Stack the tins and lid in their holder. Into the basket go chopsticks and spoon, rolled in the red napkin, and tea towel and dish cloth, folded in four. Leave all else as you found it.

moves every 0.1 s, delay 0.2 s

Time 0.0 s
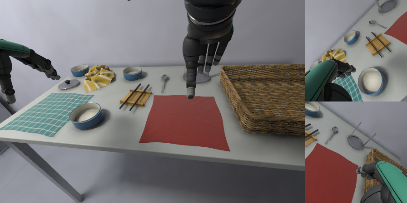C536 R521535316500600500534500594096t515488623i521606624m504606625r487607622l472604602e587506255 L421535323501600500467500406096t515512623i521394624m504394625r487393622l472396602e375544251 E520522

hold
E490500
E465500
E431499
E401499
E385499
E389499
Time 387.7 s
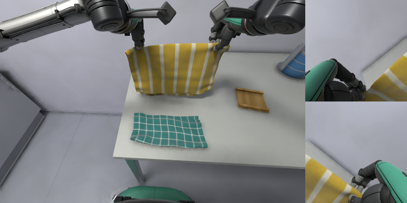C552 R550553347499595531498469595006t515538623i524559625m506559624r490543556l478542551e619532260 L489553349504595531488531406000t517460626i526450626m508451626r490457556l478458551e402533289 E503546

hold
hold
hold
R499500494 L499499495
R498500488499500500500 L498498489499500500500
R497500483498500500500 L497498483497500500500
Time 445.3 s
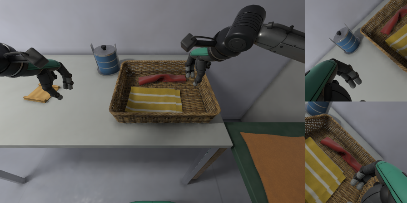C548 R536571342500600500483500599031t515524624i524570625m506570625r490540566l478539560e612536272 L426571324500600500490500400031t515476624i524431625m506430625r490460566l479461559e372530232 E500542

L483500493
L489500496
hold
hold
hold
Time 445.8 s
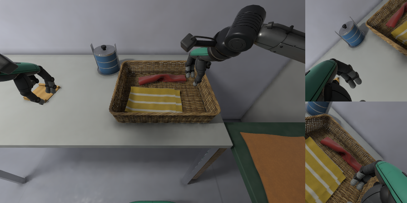C548 R536571342500600500483500599031t515524624i524570625m506570625r490540566l478539560e612536272 L418571320500600500491500400031t515476624i524431625m506430625r490460566l479461559e371528223 E500542

B501502501
B502506502
B503511504
B504517506
B505523508
B507528510
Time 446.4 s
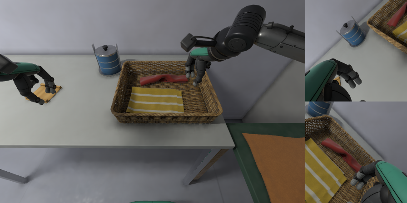C548 R536571342499600500483500599031t515524624i524570625m506570625r490540566l478539560e610536273 L418571320500600500491500400031t515476624i524431625m506430625r490460566l479461559e370528223 E500542

B508534512
B509539514
B510544515
B511548517
B512553519
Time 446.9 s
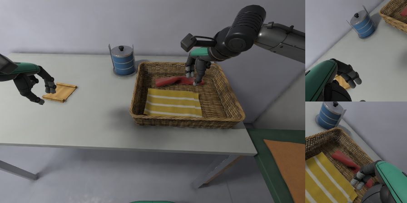C548 R536571341500600500483500599031t515524624i524570625m506570625r490540566l478539560e609536273 L418571320500600500491500400031t515476624i524431625m506430625r490460566l479461559e368528223 E500542

B513557520
B514560521
B514563522
B515566524
B516569524
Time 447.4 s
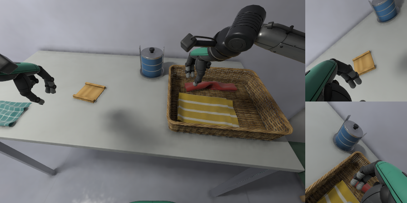C548 R536571341500600500483500599031t515524624i524570625m506570625r490540566l478539560e608536274 L418571320500600500491500400031t515476624i524431625m506430625r490460566l479461559e368528223 E500542

B516571525
B516572525
B516572526
B516573526
B516573526
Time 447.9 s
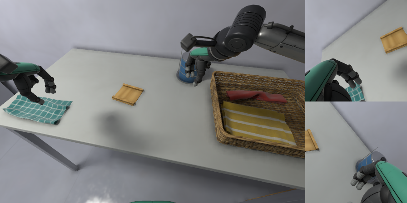C548 R536571341500600500483500599031t515524624i524570625m506570625r490540566l478539560e607536274 L418571320500600500491500400031t515476624i524431625m506430625r490460566l479461559e368528222 E500542

B516573526
B516572525
B516571525
B516568524
B515566523
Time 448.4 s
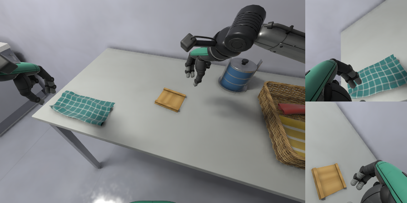C548 R536571341500600500483500599031t515524624i524570625m506570625r490540566l478539560e608536274 L418571320500600500491500400031t515476624i524431625m506430625r490460566l479461559e368528223 E500542

B514563522
B513560522
B513557520
B512553519
B511548517
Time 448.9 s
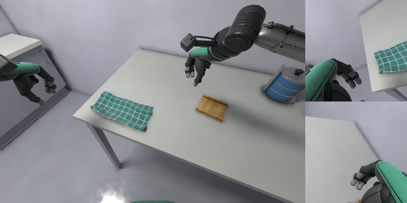C548 R536571341500600500483500599031t515524624i524570625m506570625r490540566l478539560e609536273 L418571320500600500491500400031t515476624i524431625m506430625r490460566l479461559e369528223 E500542

B510544516
B510539514
B508534512
B507528510
B505523508
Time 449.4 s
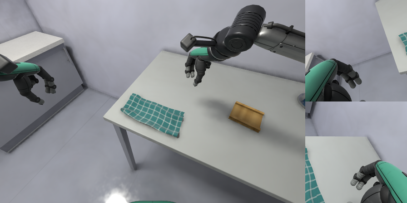C548 R536571342500600500483500599031t515524624i524570625m506570625r490540566l478539560e610536273 L418571320500600500491500400031t515476624i524431625m506430625r490460566l479461559e370528223 E500542

B504517506
B503511504
B502505502
hold
hold
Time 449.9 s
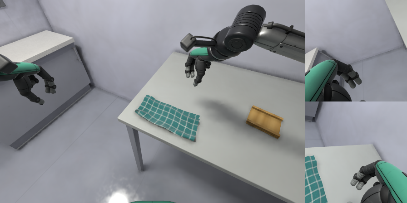C548 R536571342500600500483500599031t515524624i524570625m506570625r490540566l478539560e612536272 L418571320500600500491500400031t515476624i524431625m506430625r490460566l479461559e372528223 E500542

hold
hold
hold
hold
hold
